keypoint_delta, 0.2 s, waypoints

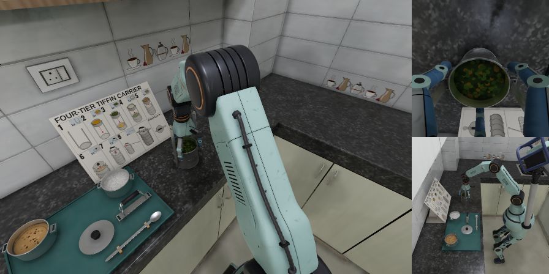R -90 562 570, 1 100 0, -95 1 -31, 113, tips 0 -66 147, 55 31 147, -56 32 147. Base. Camera 656, 0 67 75, 100 0 0

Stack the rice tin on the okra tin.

R500499501505500499496500498t500501500i501501500m499501500 B500500500
